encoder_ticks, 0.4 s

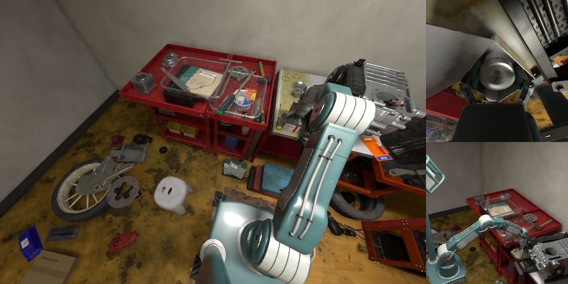R joints 7 50 74 -4 51 44, 648 -93 837, 6 -7 -100, -75 -66 0, 56. Base. Head 18 58. Camera 8 176 1468, 50 16 -85, 31 -95 0
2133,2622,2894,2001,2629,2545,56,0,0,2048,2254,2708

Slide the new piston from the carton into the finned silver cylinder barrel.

2133,2597,2889,2002,2659,2543,46,0,0,2048,2254,2708
